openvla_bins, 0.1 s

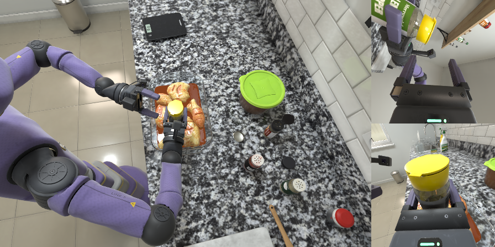R -32 -45 724, 7 -91 40, 100 7 -2, 54. L -95 -53 638, 92 36 -14, 14 -67 -73, 68. Camera 828, 1 -40 -92

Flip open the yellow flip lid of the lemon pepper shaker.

128 128 128 128 128 128 164 137 130 127 128 128 128 255
